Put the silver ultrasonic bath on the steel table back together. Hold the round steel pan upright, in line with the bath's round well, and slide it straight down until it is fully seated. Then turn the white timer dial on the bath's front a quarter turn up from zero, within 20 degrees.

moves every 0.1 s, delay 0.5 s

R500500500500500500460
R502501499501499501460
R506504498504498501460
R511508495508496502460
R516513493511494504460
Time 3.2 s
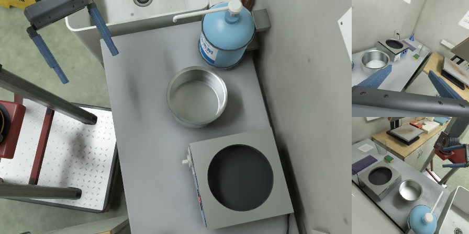C578 R444689314543549424424475440128e364597293

R521515491513492505460
R525517490514490505460
R527519489514489504469
R529520488514489503500
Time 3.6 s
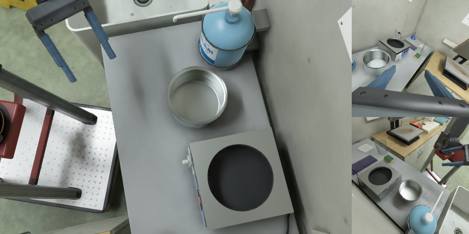C578 R447691313545555429426478436088e362597290

R531520487514488501500
R534521485513486500500
R536522485512485498500
R537522485511485497500
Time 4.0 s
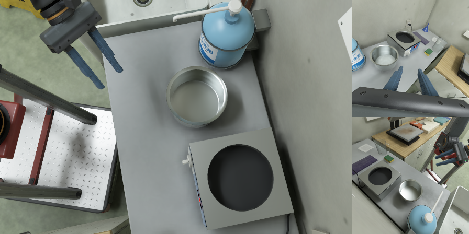C578 R458698308548571448437487424043e355597282

R537523484510485496500
R539523483509485494500
R538522483508486492500
R538521483508486491500
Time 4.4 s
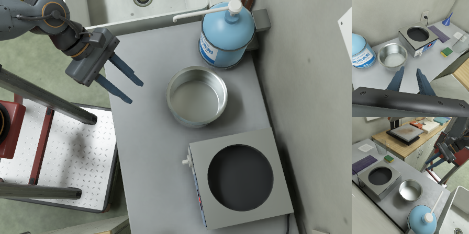C578 R473708302555579474453503412043e351597282

R536519483507487490500
R533515483506489489500
R527511486504491490500
R518508491502494493500
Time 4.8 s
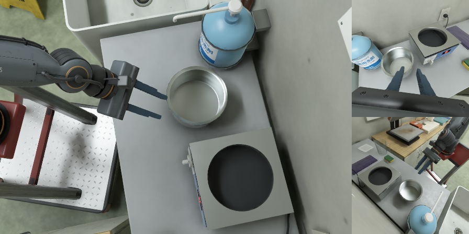C578 R489718294565576497474519405043e362597287

R510504495501497495500
R505502498
R502501499
hold
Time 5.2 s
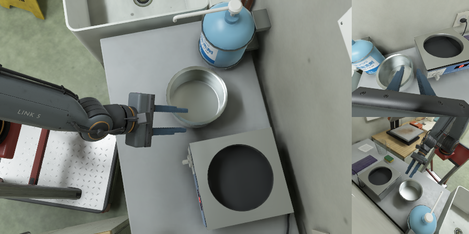C578 R503725288574565516494530405043e382599284

hold
hold
R502505502
R505510503
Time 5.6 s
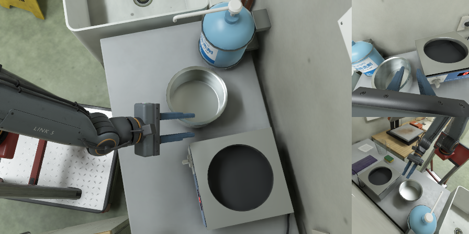C578 R506726286576562519498531405043e386600283

R508515505
R510518506
R511520507
R510519507
R509515506
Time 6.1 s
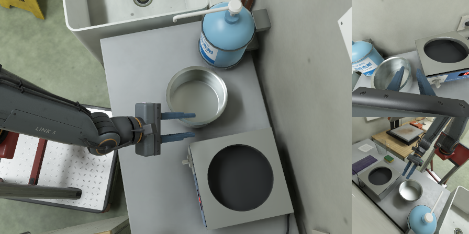C578 R507729287576562519498531405043e389601283

R507512504
R503507502
hold
hold
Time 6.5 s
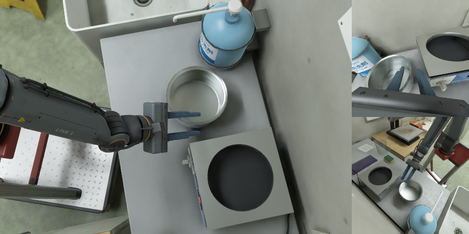C578 R512737290576562519498531405043e400605283

R500500500501500500460
R500500500501500500460
R500500500500500500460
hold
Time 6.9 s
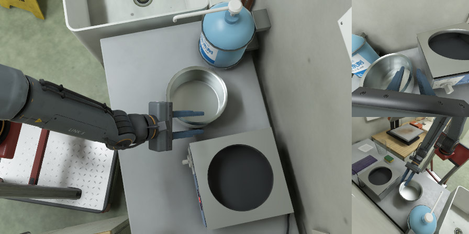C578 R514740291576562519498531405043e404606283

R500500500500500500464
hold
hold
hold
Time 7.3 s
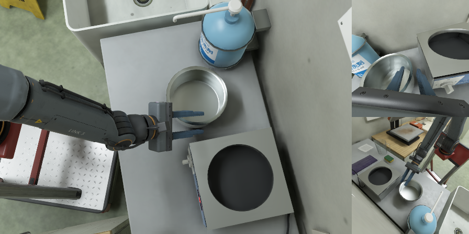C578 R514740291576562519498531405036e404606283

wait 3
R500491500
R500481500
R501466500500499499500
R501454500501498499500
R501447500501497500500
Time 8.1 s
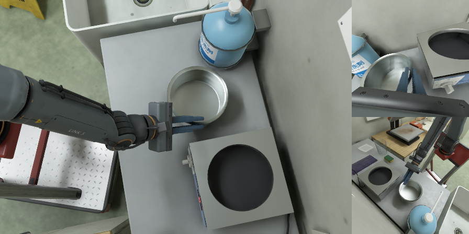C578 R514740291576562519498532405013e404606283

R503447499501497500500
R508451491501497499500
R511455483500497499500
R516468471500496500500
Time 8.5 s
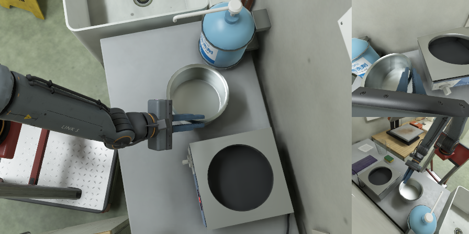C578 R514730291576562520500531405013e392602284

R521480461501496500500
R526493453501497500500
R526499453500497500500
R526504452500497500500
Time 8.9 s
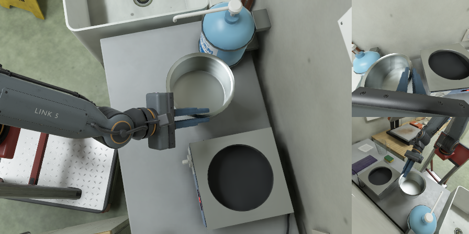C578 R516708288575561524505531405013e380599284

R525505452500498499500
R525506453500498499500
R525506453500498499500
R524506455501498500500
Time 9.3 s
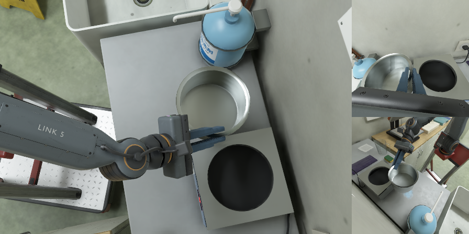C578 R526700271573562528510531406013e390602277

R522505458501498500500
R518504467500498499500
R511502479500499499500
R506500490
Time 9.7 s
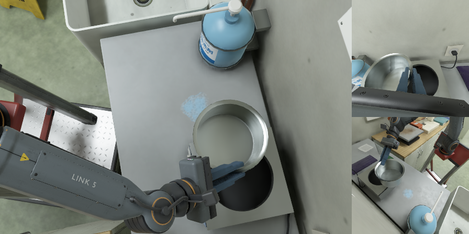C578 R537703250572562532515531406013e404609265

R503500495
hold
hold
hold
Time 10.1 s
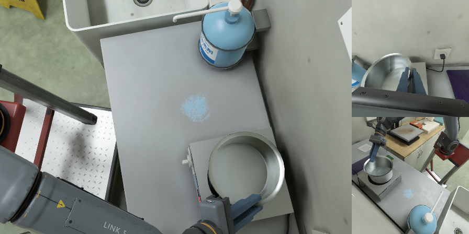C578 R545705233571562535518531407013e413616256

hold
R499506501502500501500
R499515502503500502500
R500522502
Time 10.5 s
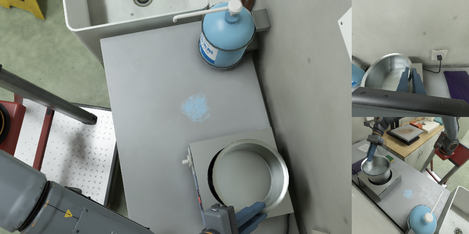C578 R547706231571562534518531407013e414617255

R500524501
R500526500501500500500
R500526500
R500524500
R499519500
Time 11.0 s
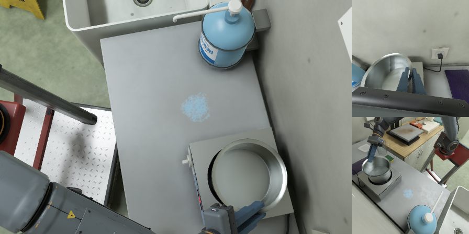C578 R547710232570562535518533407013e416619254

R499514500
R500509500
R500506500
R500506501
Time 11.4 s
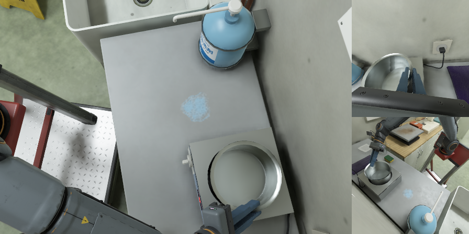C578 R547722232570562536518533407013e420622252

hold
R499504500500499501500
R499504500
hold
